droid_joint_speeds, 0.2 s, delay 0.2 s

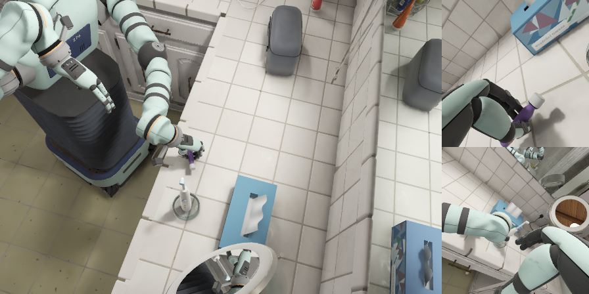R joints 141 74 -68 110 -125 123 -154, 480 -149 308, 0 0 -100, 100 0 0, 81, tips 13 -10 103, 18 89 104, 3 90 105. L joints 107 3 -45 40 76 -134 136, 673 -43 41, -5 0 -100, -73 -68 3, 12, tips 13 -25 104, 18 -50 105, 4 -50 105. Torso joints 103. Camera 968 -386 970, -23 40 -89, 82 57 4

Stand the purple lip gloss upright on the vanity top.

[0.00, 0.01, 0.00, 0.00, 0.00, 0.00, 0.00, 0.00, 0.000, 0.000, 0.000, 0.000, 0.000, 0.000, 0.000, 0.000, 0.000, -0.30, 0.33, 0.22, 0.82, 0.00, 0.28, 0.05, 1.00, 0.000, 0.000, 0.000, 0.000, 0.000, 0.000, 0.000, 0.000, 0.000, 0.000]
